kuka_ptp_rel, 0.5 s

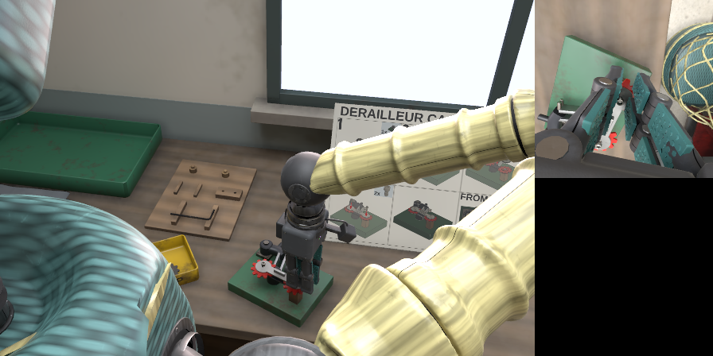R joints 118 49 43 132 -93 -59 5, 533 -203 98, 0 0 -100, -95 32 0, 15. Torso joints 662. Camera -182 -251 897, 77 12 -62, 15 -99 -1

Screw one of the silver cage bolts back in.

PTP_REL {A1 -0.01, A2 -1.20, A3 -0.06, A4 -1.58, A5 1.20, A6 0.43, A7 -55.26}
SET_torso({t1 0.9})
